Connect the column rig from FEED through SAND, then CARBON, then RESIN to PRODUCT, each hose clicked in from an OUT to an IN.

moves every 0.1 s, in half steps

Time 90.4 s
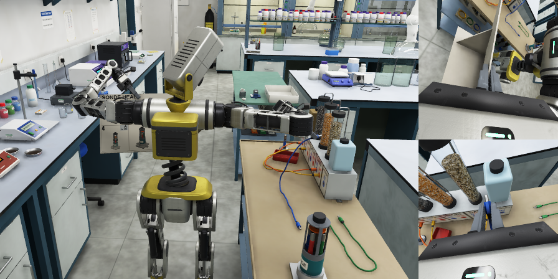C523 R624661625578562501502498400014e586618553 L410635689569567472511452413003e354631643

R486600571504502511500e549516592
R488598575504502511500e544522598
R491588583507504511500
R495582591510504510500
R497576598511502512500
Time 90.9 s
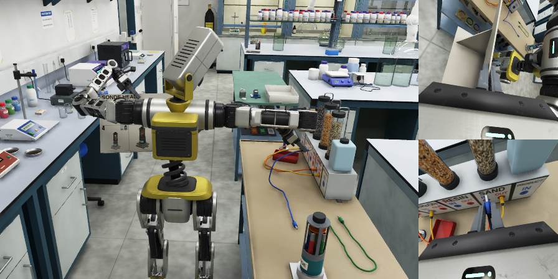C523 R621686646572569501499503400014e598623580 L410635689569567472511452413003e354631643

R503570603511502512500
R508562607510502513500
R514556609511500512500
R517550612511500512500e488518594
R521548610510500510500
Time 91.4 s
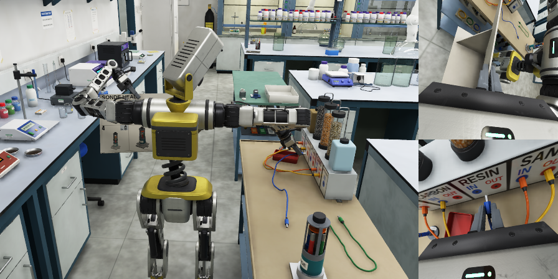C523 R623702672565576506497511401014e598629607 L410635689569567472511452413003e354631643

R522540606510500510500
R521538592508498509500
R518528569505498507500
R515518545
R508508522503498503500
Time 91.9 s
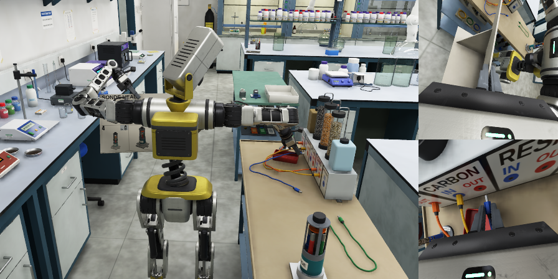C523 R629713697559580511496517401014e591636627 L410635689569567472511452413003e354631643

hold
hold
hold
hold
hold
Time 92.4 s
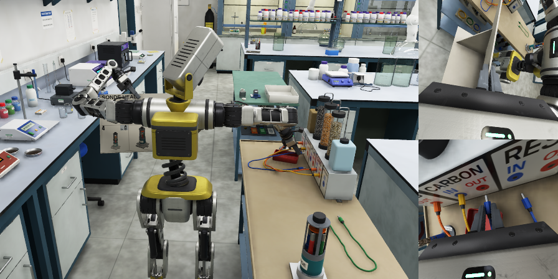C523 R629713697559580512496518402014e590636627 L410635689569567472511452413003e354631643

R501500498
R503500497
hold
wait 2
R501500506
R505500509498500499500
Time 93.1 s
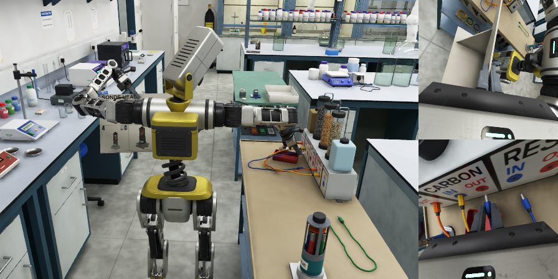C523 R630713697559580512496518402014e590636627 L410635689569567472511452413003e354631643

R509500508
R512498502
R513498500
R514500499
R513502500
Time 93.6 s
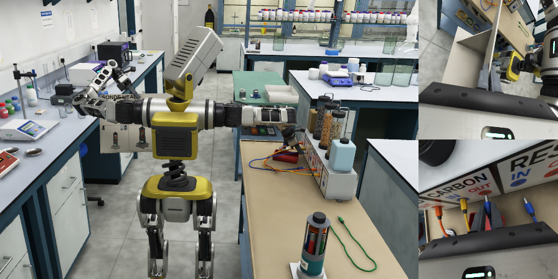C523 R633713698559580512496517402014e590637628 L410635689569567472511452413003e354631643

R513500500
R513500500
R513500500
R517498498
R521498499
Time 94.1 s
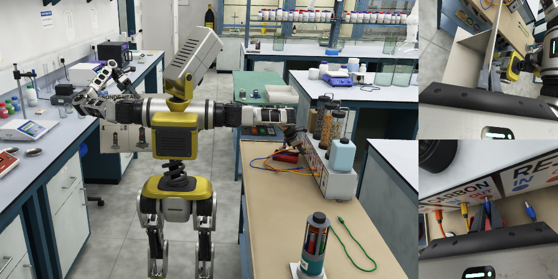C523 R635713698558580512496517401014e589637629 L410635689569567472511452413003e354631643

R525498497
R523498498
R527500499
R527500499
R521500499
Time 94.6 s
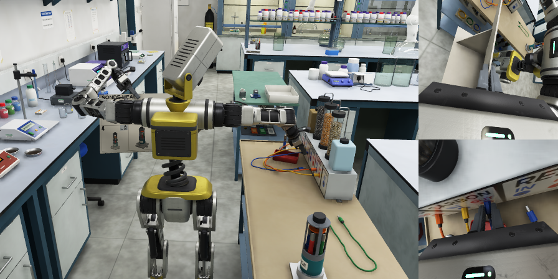C523 R638713698558581511496517401014e589638629 L410635689569567472511452413003e354631643

R518498500
R510498500
R501498498
R496498499
R493498499
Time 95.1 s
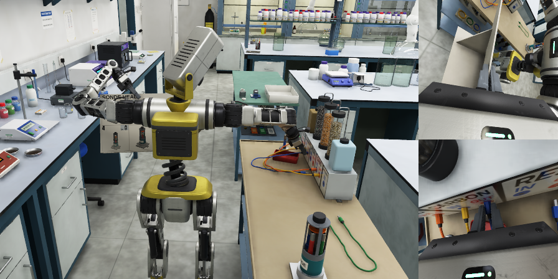C523 R638713698559580512497517402014e589637629 L410635689569567472511452413003e354631643

R493498499
hold
hold
R496498499500500500513
R496496499500500500515
R484486492497502500500
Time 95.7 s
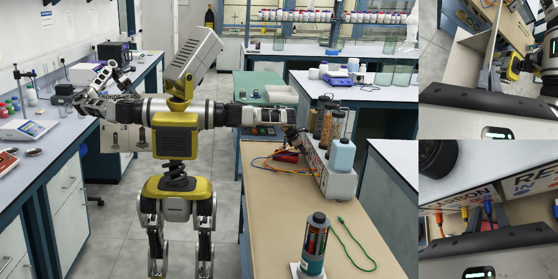C523 R637713698559580512497517402029e589637628 L410635689569567472511452413003e354631643

R467476481497504500500e514476486
R444472462494506501500
R426476442492512501503
R419486426487520503500
R420498417483526505500
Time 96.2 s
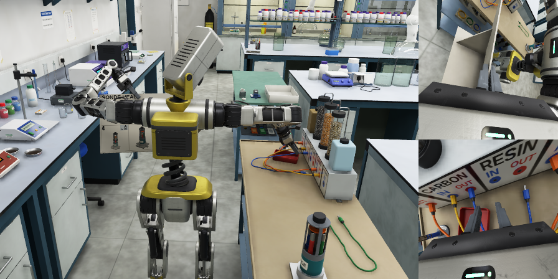C523 R624707689560580504490512401032e594632620 L410635689569567472511452413003e354631643

R429516416482528506500
R441530424485528506500
R463532444489522504500
R481528464495514503500
R491518482
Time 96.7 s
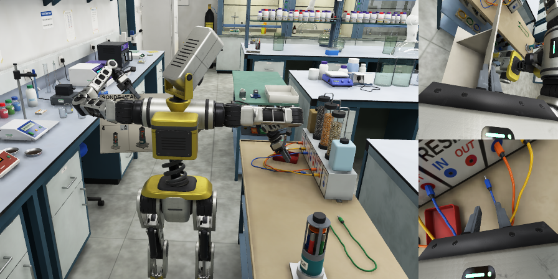C523 R609713670555582482468500405032e594633618 L410635689569567472511452413003e354631643

hold
hold
hold
hold
R525508492500492500495
R552518483498484499500
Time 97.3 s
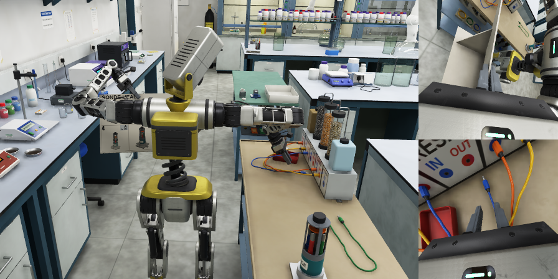C523 R612715668555582483471500404027e595633617 L410635689569567472511452413003e354631643

R567528477498478499500
R567534477501478498500
R554534482501484498500
R540532486500490500500
R526530493
